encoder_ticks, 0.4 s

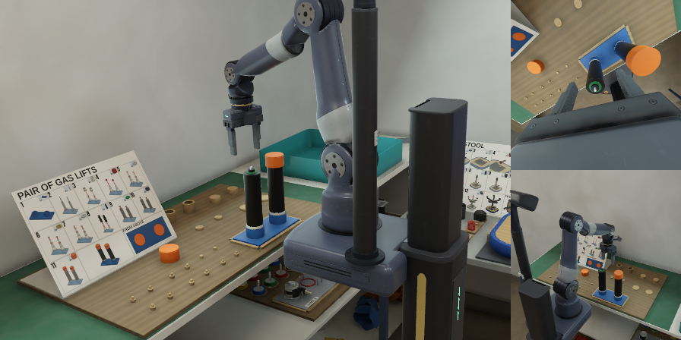R joints 9 18 96 -1 66 8, 436 -59 1108, -1 -1 -100, -28 -96 1, 74. Torso joints 586. Base. Camera -616 1249 1589, 58 -75 -31, -80 -60 -6
2147,2257,3137,2041,2801,2136,74,586,0,0,2048

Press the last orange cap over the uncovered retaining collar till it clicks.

1979,2318,3063,2047,2809,2170,74,586,0,0,2048
